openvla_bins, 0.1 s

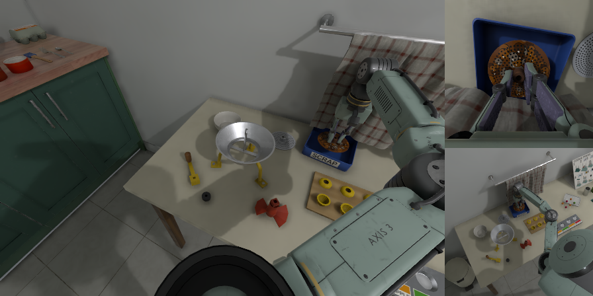R 415 -41 689, 0 68 74, -90 -31 29, 18. Base. Camera 555, 0 -68 -73

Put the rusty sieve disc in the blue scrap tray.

128 134 135 128 128 128 19 128 128 128
